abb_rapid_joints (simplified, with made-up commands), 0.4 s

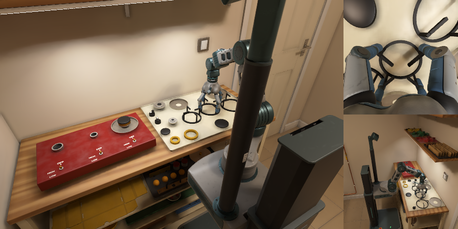R joints 58 -50 18 107 0 54 -7, 516 -189 43, 0 0 -100, 100 -1 0, 124, tips 0 -72 158, 72 0 158, 0 71 159, -71 0 159. Torso joints 553. Base. Camera -333 493 711, 74 -36 -57, -46 -89 -3
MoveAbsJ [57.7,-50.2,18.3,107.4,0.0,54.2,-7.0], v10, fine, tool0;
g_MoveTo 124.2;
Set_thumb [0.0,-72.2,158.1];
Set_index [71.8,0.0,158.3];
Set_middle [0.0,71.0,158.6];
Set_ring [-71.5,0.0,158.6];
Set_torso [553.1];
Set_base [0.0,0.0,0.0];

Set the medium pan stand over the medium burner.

MoveAbsJ [57.5,-50.0,16.8,106.7,0.0,56.4,-7.1], v20, fine, tool0;
g_MoveTo 107.1;
Set_thumb [0.0,-22.2,148.1];
Set_index [-1.2,0.0,135.3];
Set_middle [0.0,-1.0,135.6];
Set_ring [0.5,0.0,135.6];
Set_base [-0.1,0.0,0.0];
